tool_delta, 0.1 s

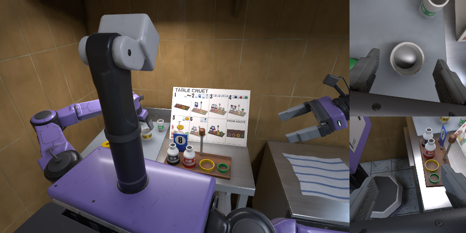R 321 308 476, -81 53 25, 24 -11 97, 94. L -183 543 887, 18 91 37, 90 0 -43, 80. Base. Camera 648, -2 48 87, 100 3 0

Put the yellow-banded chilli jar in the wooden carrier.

R500500500 L499500501501500500500 B500500500
